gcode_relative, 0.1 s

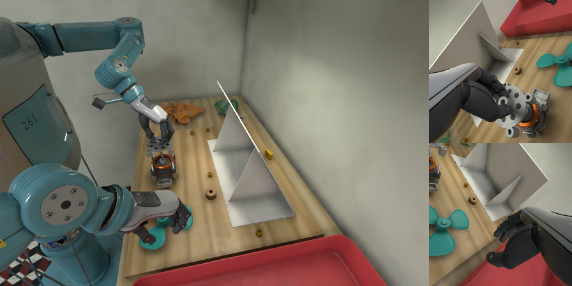R 430 -307 167, 1 0 -100, 92 39 1, 31, tips 15 24 125, 24 70 125, 7 70 126. L 417 1 172, 0 1 -100, -91 40 0, 15, tips 15 -32 125, 24 -60 125, 5 -63 126. Base. Camera 482 -544 547, 16 79 -60, 98 -20 1

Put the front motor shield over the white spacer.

T1 G91 G1 X0.0 Y0.0 Z0.0 A0.0 B0.0 C0.0 S31.8
T2 G91 G1 X0.1 Y-0.4 Z-4.7 A0.0 B0.0 C0.0 S0.4
